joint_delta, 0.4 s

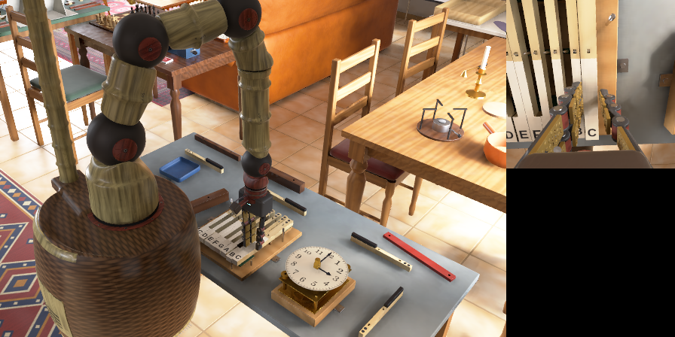R joints 10 20 52 105 -3 3 -15, 393 -62 63, -1 0 -100, 15 -99 0, 25. Torso joints 342. Base. Camera -385 -969 1095, 54 64 -54, 77 -64 2

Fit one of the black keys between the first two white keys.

R442436491553562519492500 B500500500
